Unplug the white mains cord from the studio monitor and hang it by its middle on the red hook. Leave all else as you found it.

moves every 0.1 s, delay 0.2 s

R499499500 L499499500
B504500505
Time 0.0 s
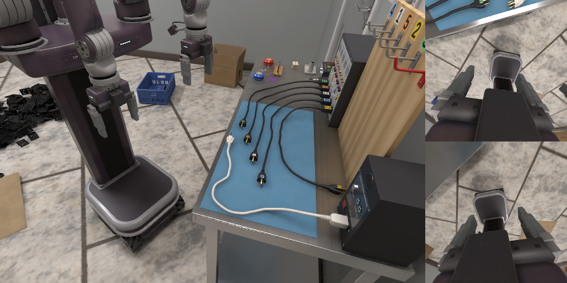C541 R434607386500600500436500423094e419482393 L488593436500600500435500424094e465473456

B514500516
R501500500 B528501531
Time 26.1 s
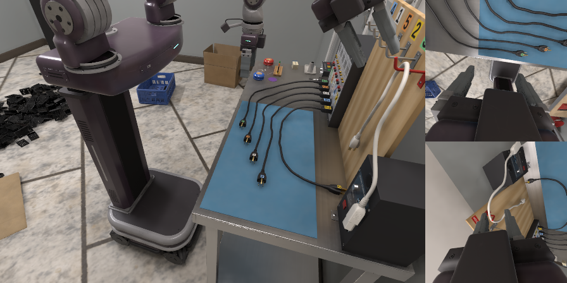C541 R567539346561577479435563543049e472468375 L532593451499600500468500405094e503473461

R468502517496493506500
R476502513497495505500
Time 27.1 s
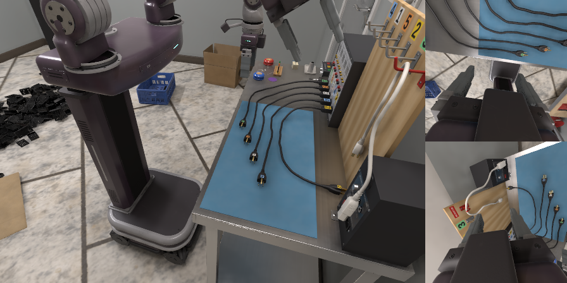C541 R549540356555581480423558527061e457460381 L532593451499600500468500405094e503473461

hold
hold
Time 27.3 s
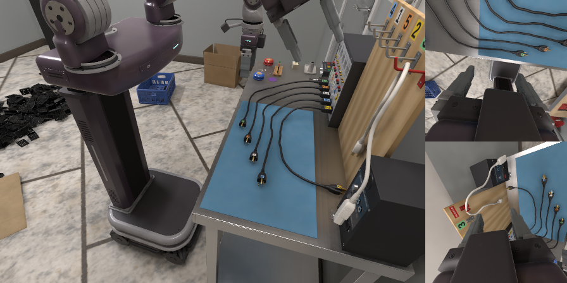C541 R549540356555581480423558527061e457460381 L532593451499600500468500405094e503473461

hold
hold
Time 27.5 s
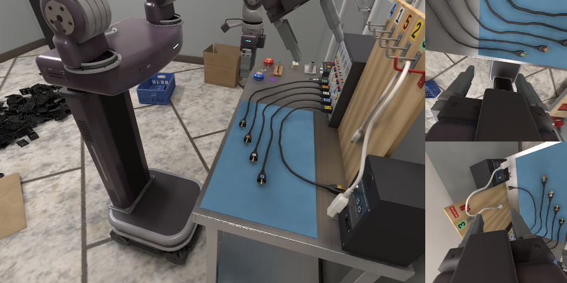C541 R549540356555581480423558527061e457460381 L532593451499600500468500405094e503473461

hold
hold
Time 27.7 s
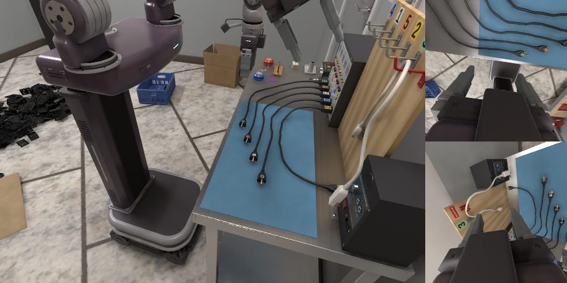C541 R549540356555581480423558527061e457460381 L532593451499600500468500405094e503473461

hold
hold
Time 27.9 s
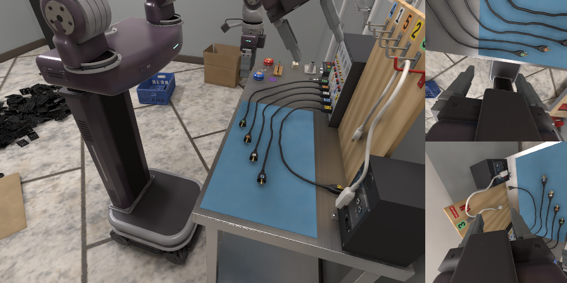C541 R549540356555581480423558527061e457460381 L532593451499600500468500405094e503473461

hold
hold
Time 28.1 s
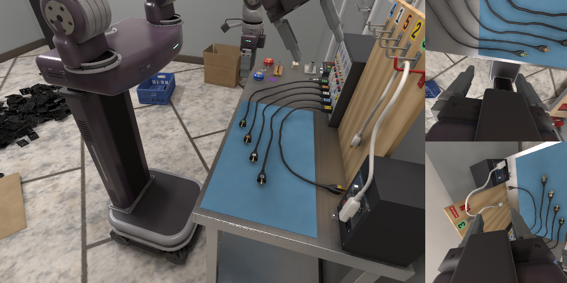C541 R549540356555581480423558527061e457460381 L532593451499600500468500405094e503473461

hold
hold
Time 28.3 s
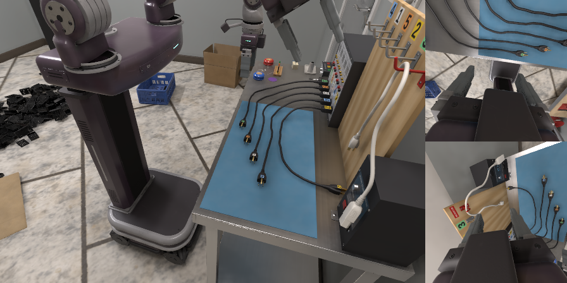C541 R549540356555581480423558527061e457460381 L532593451499600500468500405094e503473461

hold
hold
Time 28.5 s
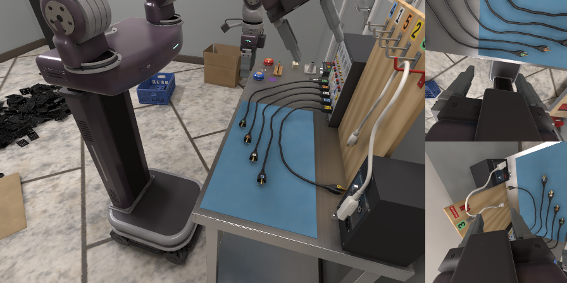C541 R549540356555581480423558527061e457460381 L532593451499600500468500405094e503473461

hold
hold
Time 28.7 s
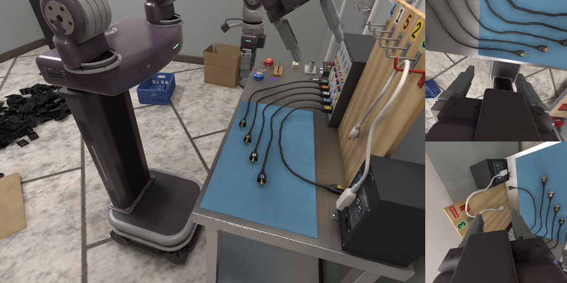C541 R549540356555581480423558527061e457460381 L532593451499600500468500405094e503473461

hold
hold
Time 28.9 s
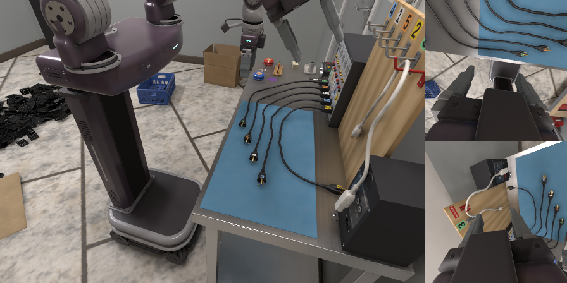C541 R549540356555581480423558527061e457460381 L532593451499600500468500405094e503473461

hold
hold
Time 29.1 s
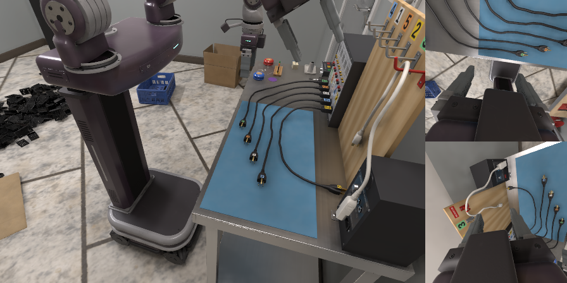C541 R549540356555581480423558527061e457460381 L532593451499600500468500405094e503473461

hold
hold
